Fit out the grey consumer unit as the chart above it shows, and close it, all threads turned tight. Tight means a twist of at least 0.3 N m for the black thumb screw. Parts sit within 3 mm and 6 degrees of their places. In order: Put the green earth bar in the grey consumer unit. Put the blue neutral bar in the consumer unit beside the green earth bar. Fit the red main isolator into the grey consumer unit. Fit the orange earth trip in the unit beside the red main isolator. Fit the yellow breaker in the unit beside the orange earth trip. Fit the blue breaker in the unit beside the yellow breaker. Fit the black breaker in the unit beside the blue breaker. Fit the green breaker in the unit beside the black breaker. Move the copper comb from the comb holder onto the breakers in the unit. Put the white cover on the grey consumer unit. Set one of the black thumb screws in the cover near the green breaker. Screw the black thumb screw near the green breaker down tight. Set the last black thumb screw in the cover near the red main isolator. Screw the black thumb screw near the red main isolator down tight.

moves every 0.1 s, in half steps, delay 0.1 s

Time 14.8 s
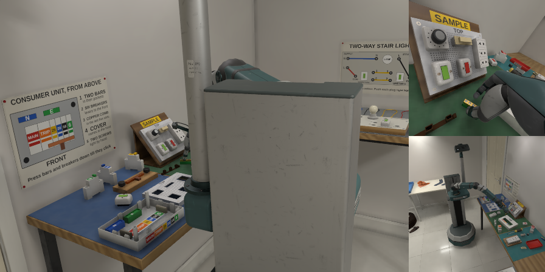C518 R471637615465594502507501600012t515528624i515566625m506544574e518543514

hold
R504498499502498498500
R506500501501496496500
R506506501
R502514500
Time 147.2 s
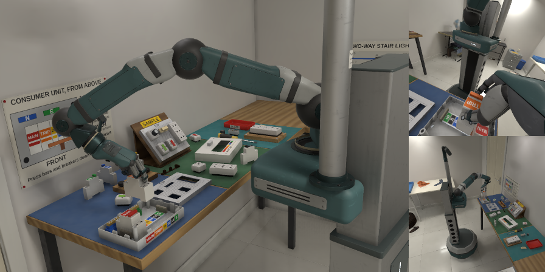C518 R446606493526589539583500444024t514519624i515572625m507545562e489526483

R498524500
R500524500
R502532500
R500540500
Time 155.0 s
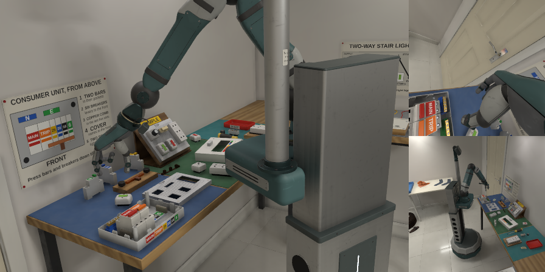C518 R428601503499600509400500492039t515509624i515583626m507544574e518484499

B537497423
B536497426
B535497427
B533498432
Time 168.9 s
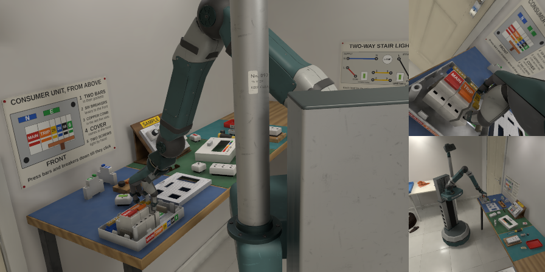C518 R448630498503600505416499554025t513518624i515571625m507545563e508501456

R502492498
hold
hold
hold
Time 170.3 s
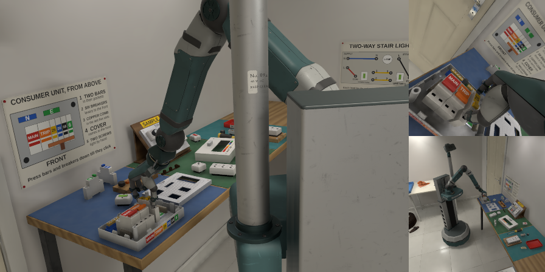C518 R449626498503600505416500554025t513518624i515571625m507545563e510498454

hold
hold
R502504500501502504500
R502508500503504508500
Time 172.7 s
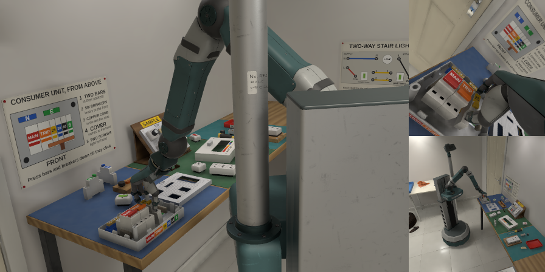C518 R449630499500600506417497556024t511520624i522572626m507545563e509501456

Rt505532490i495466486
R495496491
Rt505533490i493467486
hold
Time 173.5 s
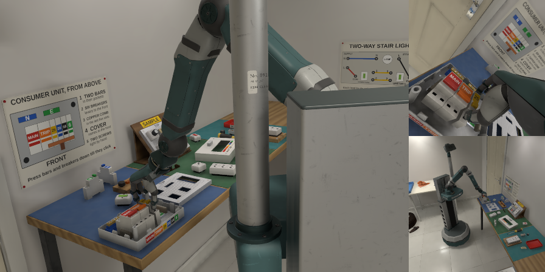C518 R449628498500600506417496556025t515518624i516571625m507545563e509500456

hold
Rt501535489i505468488
R500498500
R500492500
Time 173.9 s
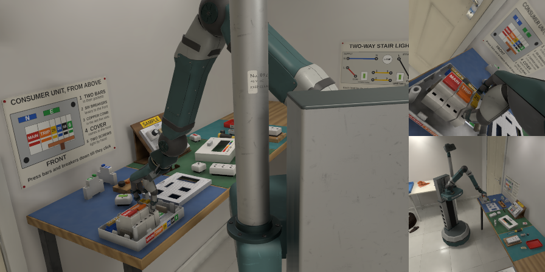C518 R449628498500600506417496556025t517518624i514571625m507545563e509500456

R500484500
R502482500t501534489i506467488
R502484500
R500490500
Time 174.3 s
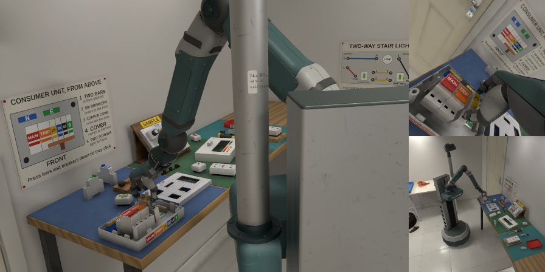C518 R449626498500600506417496556025t515518624i514572625m507545563e510498455

hold
hold
Rt501534490
R500500498
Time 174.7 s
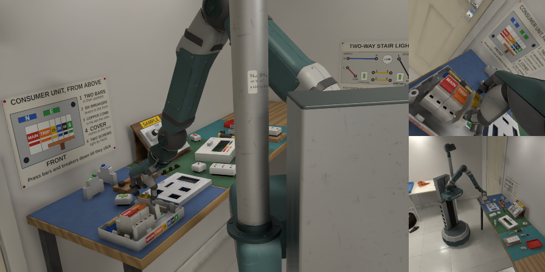C518 R449624498500600506417496556025t513519624i515572625m507545563e511497454

R499504496498504502500
R499508496497506505500
R500510498496506503500
R500510500
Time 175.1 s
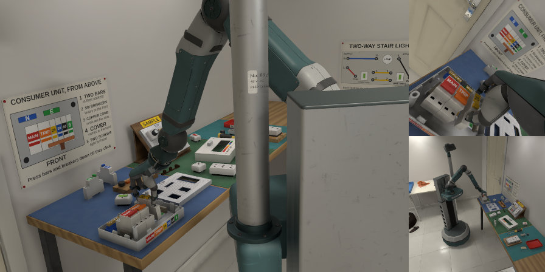C518 R448626498498600505419496558024t509519624i515571625m507545563e510498455

R500510500
R500512500
R500510500
R500510500t507534490
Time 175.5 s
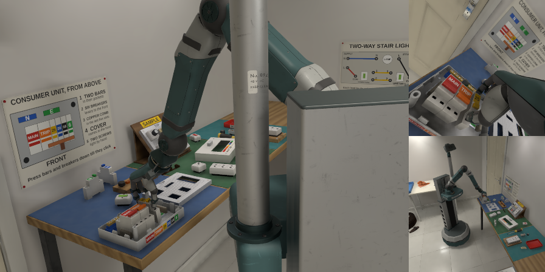C518 R448628498498600504419496559024t509519624i515571625m507545563e509500455

R500514500
R500518500
R502522500
R502530498
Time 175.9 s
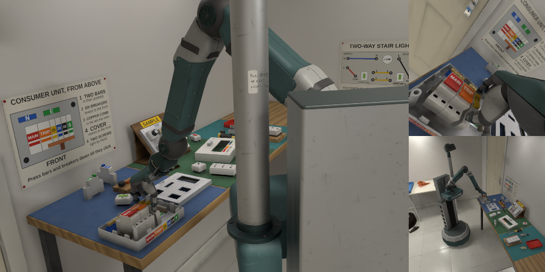C518 R448630498498600504419496559024t509519624i515572625m507545563e508501456

R499538496t509533490
R499546496
R499548494
R497546490
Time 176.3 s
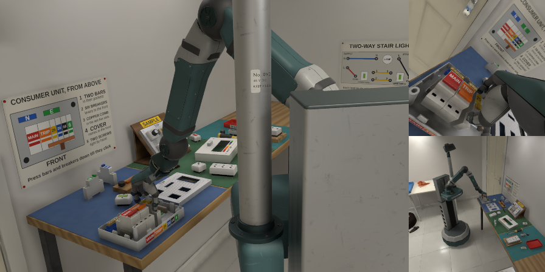C518 R449631499498600505419495559024t508518623i515571625m507545563e507502457

hold
hold
R498522488
R498502488
R499496490
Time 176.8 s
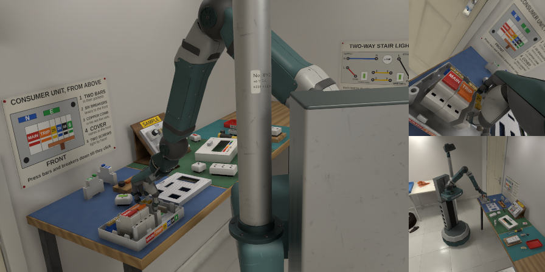C518 R448630498498600504419496559025t509518623i515571625m507545563e508501456

R501494496
R502494498
hold
hold
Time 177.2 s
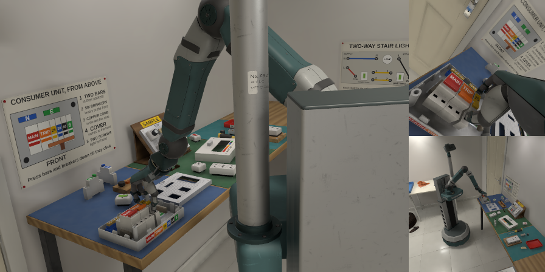C518 R448630498498600504419496559025t512518624i515571625m507545563e509501456

R500500500t504535490
hold
R500496500
R500492500
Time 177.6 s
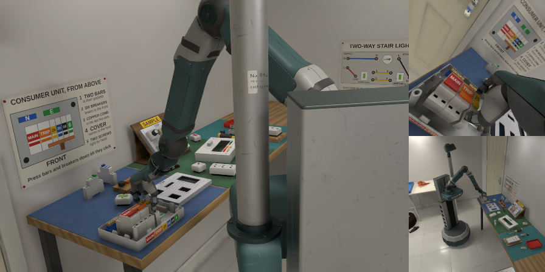C518 R448629498498600504419496559025t511518624i515571625m507545563e509501456

hold
hold
hold
R500492500
R500484500
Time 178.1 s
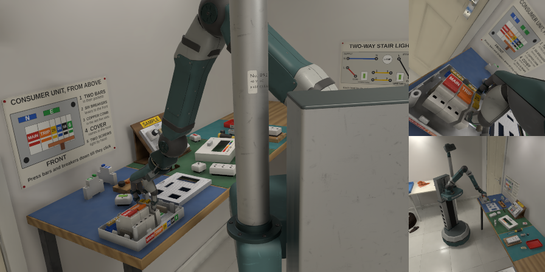C518 R448628498498600504419496559025t510518624i515571625m507545563e509500455

R500480500
R502482500
R502490500
Rt504534490
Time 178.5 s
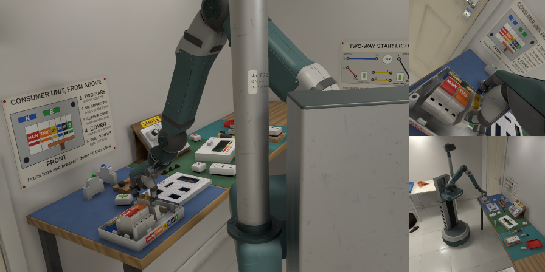C518 R448625498498600504419496559025t510518624i515571625m507545563e511497454

hold
hold
R495504497496504501500
R493508493492506501500
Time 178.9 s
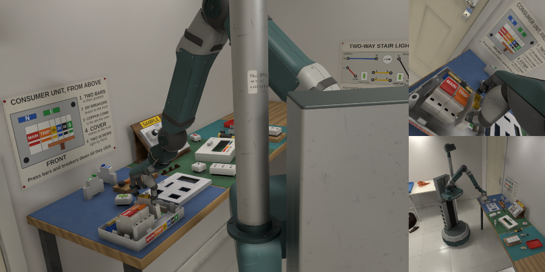C518 R448625498498600504419496559025t509518623i515571625m507545563e511498454

R495512495
R500512498498502502500
R500514500
R498514498500500500500
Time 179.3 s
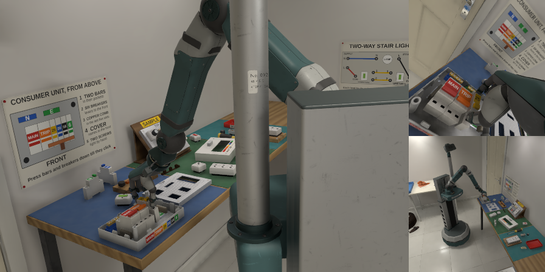C518 R448627497497600501421497562025t508518623i515571625m507545563e509499455

R498510498
R500510498
R499516496
R499522496
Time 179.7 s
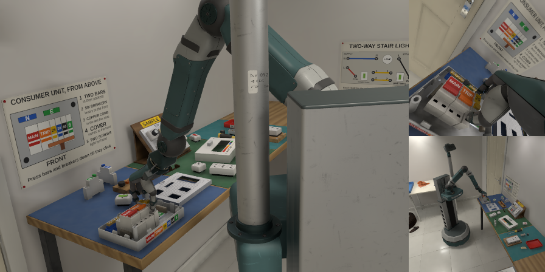C518 R447629497497600501421497562025t508518623i515571625m507545563e508500456

R500524498
R500532498
R499542496t509534490
R499548496
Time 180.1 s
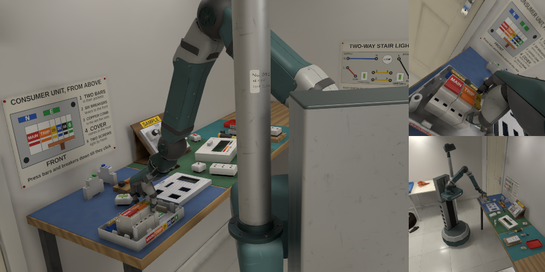C518 R447631497496600501421496562025t508518623i515571625m507545563e507502457

R499550496
hold
R501550494
hold
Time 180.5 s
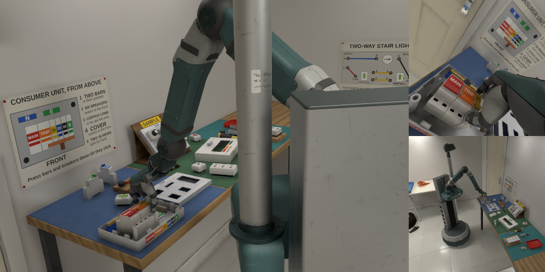C518 R447631497497600501421497562025t508517623i515570624m507545563e507502457

R501546494
R501524494
R501504494
R501496494
R501492494
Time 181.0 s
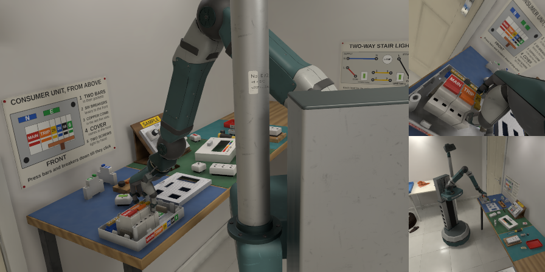C518 R447630497498600501421498562025t509518623i515570625m507545563e508501456

hold
R497494496
hold
hold
Rt507526495i504474492
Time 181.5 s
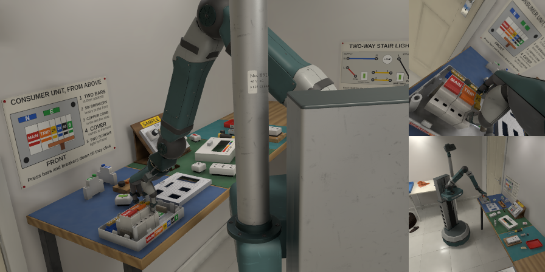C518 R447630497497600500421498562024t508519623i515571625m507545563e508501456

Rt502509499i501491498
Rt500499500i500501500
R500496498t500497499i500503500
Rt501495499i500504500
R502498502t505492500i501510500m500499505
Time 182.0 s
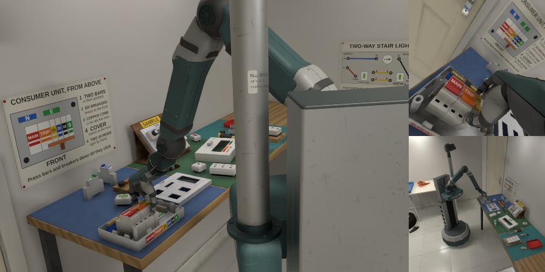C518 R447629496497600501421497561030t507515623i514575625m507545563e508501455

R502500502t506495501i501508500m500498507
Ri501505500m500499508
R502498500t503501501i500501500m500500506
R500484500t502501501m500500504
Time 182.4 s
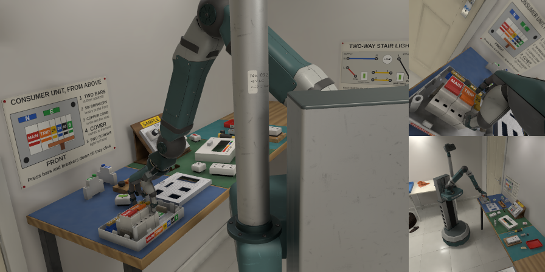C518 R447629496497600501421497561038t513510624i515583625m507543570e508501455

R500466500t502500501i500501500m500500503
R495446497
R486436490498498500500
R466444475496496503500
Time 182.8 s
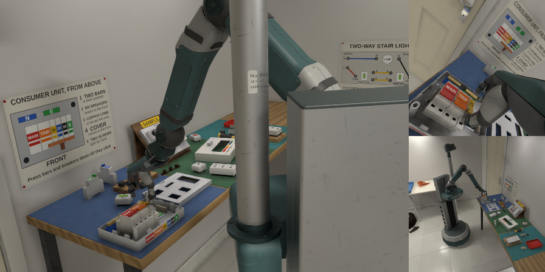C518 R446619496497600500421498561038t515510625i515583625m507543574e513494451

R443462458494494503500
R421480441493492505500
R408494424491492505500
R406500410489490506500
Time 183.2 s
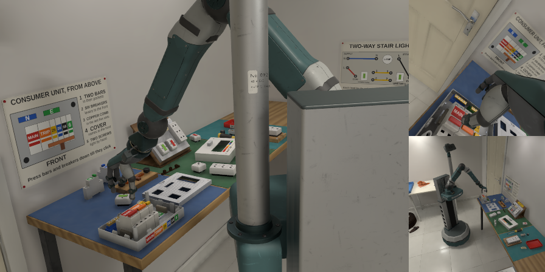C518 R431613483494600495418498557038t515510625i515583625m507543574e509494445

R407500402491490505500
R417500403491490505500
R429500411490492503500
R450500430492494503500
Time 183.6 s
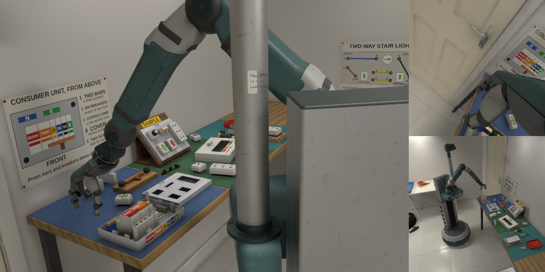C518 R415613466492599488414500552038t515510625i515583625m507543574e503497440

R467500450
R484500474498498502500
hold
hold
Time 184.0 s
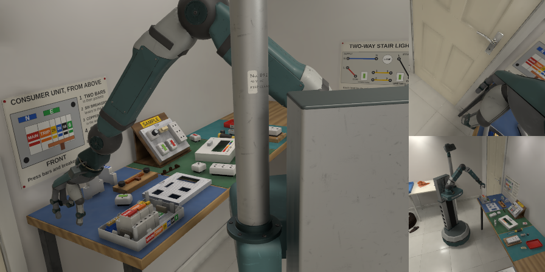C518 R409613457491599485413500549038t515510625i515583625m507543574e499499436

hold
R499500496 B502500499
B508500499
B516500500
R501500504 B525500500
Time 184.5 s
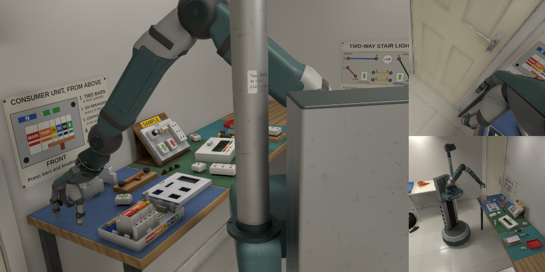C518 R409613458491599485413500549038t515510625i515583625m507543574e499499439

B533500500
B541500500
B548500500
B554500500
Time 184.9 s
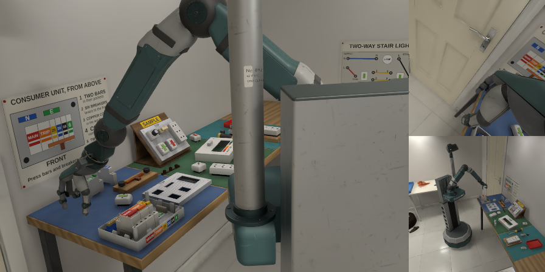C518 R409613471491599485413500549038t515510625i515583625m507543574e499499451

B559500500
B563500500
B566500500
B569500500
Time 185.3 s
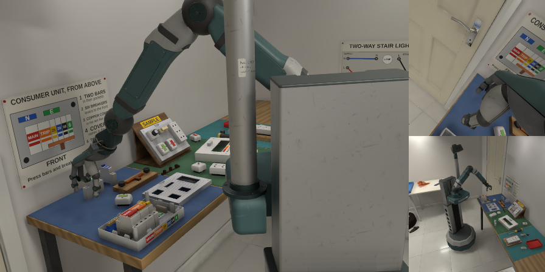C518 R409613497491599485413500549038t515510625i515583625m507543574e499499476

B570500499
B571500499
B569500500
B567500500
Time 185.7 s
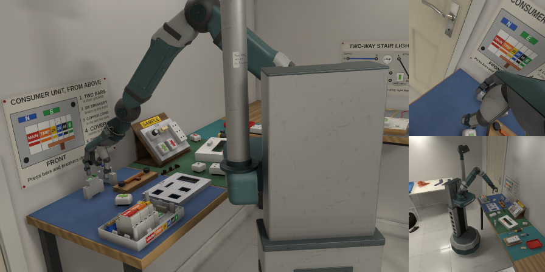C518 R409613531491598485413500550038t515510625i515583625m507543574e499499514

B564500500
B560500500
B555500500
B548500500
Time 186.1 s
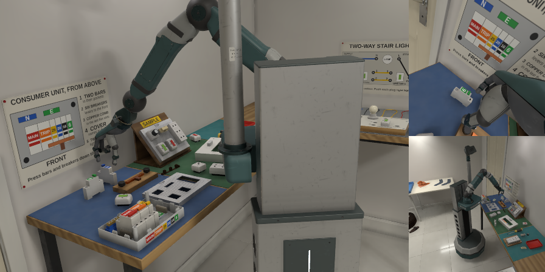C518 R408613556491598485413500550038t515510625i515583625m507543574e499499534

B542500500
R502498498500500500500 B535500500
B527500499
R500500500 B518500499
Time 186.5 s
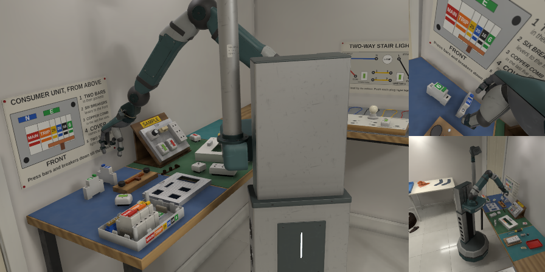C518 R408613576491598485413500550038t515510625i515583625m507543574e499499556

R500500498 B509500500
hold
hold
hold
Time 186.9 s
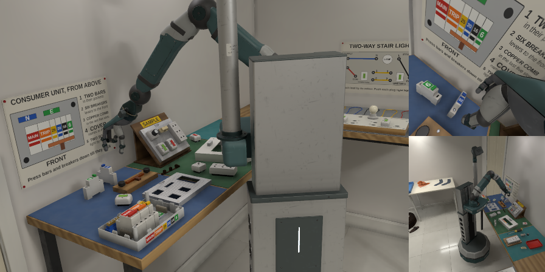C518 R408613579491598485413500550038t515510625i515583625m507543574e499499558

hold
R484512498500498500500
R467524497500496500500
R457534496502496500500
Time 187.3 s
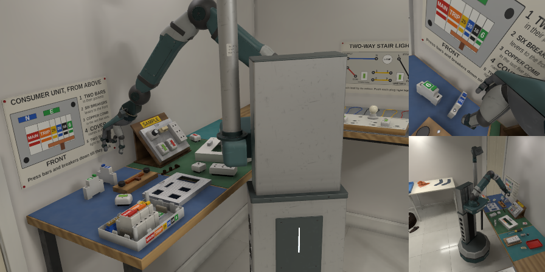C518 R406615579492599485413500549038t515510625i515583625m507543574e496502558

R459538496500496500500
R475532497500498500500
R492522499
R500510500
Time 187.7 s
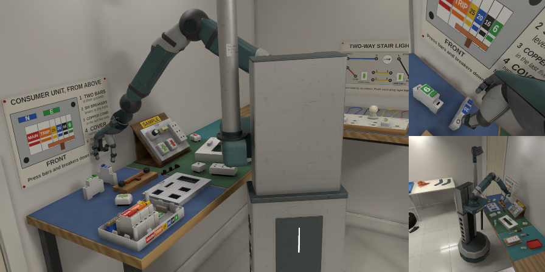C518 R399622578493599485412500547038t515510625i515583625m507543574e491509559

hold
hold
R502508500
R502518502
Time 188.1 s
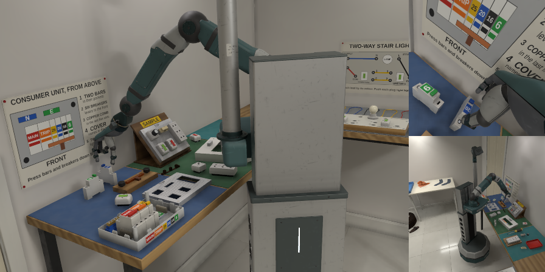C518 R399623578492599485412500547038t515510625i515583625m507543574e491509559

R502526502
R500530500
R500526500
R500516500t500504500i500495500
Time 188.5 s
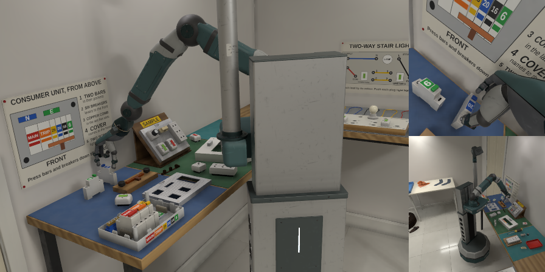C518 R399629578492599485412500547038t515510625i515583625m507543574e488513560

R502508500
Ri500495500
Rt500503500i500495500
R500500500t500503500i500495500
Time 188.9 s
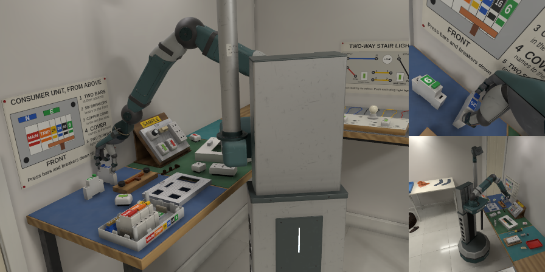C518 R399631578492599485412500547032t515514625i515578625m507543574e488514560

Rt500504500i500495500
Rt500504500i500495500
Rt500501500i500501500
Rt501512498i501489498m500500499
Rt502525494i503476493m500500497
Rt503534490i505467489
